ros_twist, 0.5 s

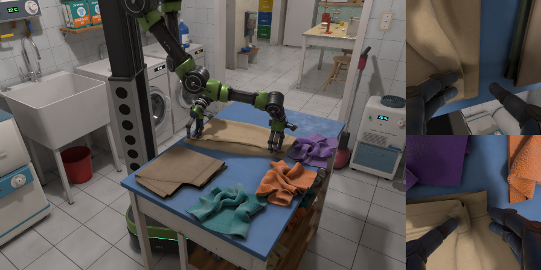R 652 -250 890, -1 -23 -97, -46 -86 21, 42, tips 0 -30 146, 12 29 147, -12 29 147. L 247 -184 898, -19 -40 -90, -39 -81 44, 42, tips 0 30 146, 12 -29 147, -12 -29 147. Base. Camera 527 -1416 1638, -16 85 -51, 99 16 -3

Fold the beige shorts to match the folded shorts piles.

right_twist: {linear: {x: -0.024, y: -0.049, z: -0.001}, angular: {x: -0.02, y: 0.01, z: 0.00}}
right_gripper: {position: 0.041}
right_thumb: {thumb_x: 0.000, thumb_y: 0.002, thumb_z: -0.001}
right_index: {index_x: 0.000, index_y: 0.000, index_z: 0.000}
right_middle: {middle_x: 0.000, middle_y: 0.000, middle_z: 0.000}
left_twist: {linear: {x: -0.022, y: -0.047, z: 0.000}, angular: {x: -0.05, y: 0.02, z: 0.00}}
left_gripper: {position: 0.042}
left_thumb: {thumb_x: 0.000, thumb_y: 0.000, thumb_z: 0.000}
left_index: {index_x: 0.000, index_y: 0.000, index_z: 0.000}
left_middle: {middle_x: 0.000, middle_y: 0.000, middle_z: 0.000}
cmd_vel: {linear: {x: 0.000, y: 0.000}, angular: {z: 0.000}}
